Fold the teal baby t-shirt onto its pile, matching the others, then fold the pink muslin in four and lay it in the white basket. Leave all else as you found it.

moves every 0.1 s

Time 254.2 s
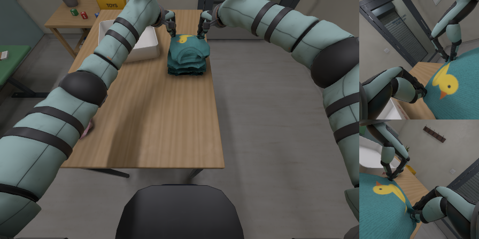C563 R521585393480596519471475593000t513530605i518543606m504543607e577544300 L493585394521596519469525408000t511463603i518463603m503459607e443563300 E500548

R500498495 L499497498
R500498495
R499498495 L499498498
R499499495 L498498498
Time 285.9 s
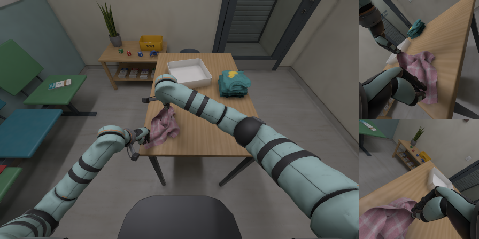C553 R484619357496600493498507600000t512533605i518538604m503539605e551585301 L462636321502600503451504413000t511466602i520456606m502454606e404616247 E500548

L501502497502495499500t500515500i500487500m500486500
L501502498t501507500i500491499m501492499
L500502498i498494498
L500503498i498496498m501499499
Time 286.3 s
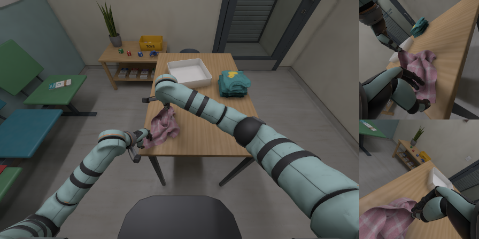C553 R484619357496600493498507600000t512533605i518538604m503539605e551585301 L462637320503600506456507410034t511485603i520439607m502438606e405618244 E500548

L501503498t501499501m501500500
L501502498i499500499m501500500
hold
Lt501499500i499501499
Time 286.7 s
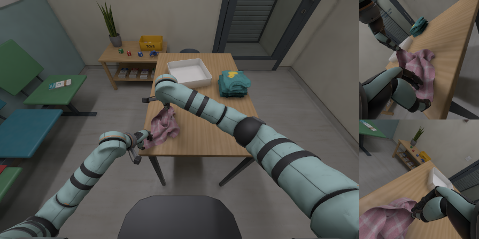C553 R484619357496600493498507600000t512533605i518538604m503539605e551585301 L462639320503600506456507410033t512484604i518438605m503438606e405618243 E500548

Lt501499500
Li499501500
L501499499
L501502499
L501504499
L501505499
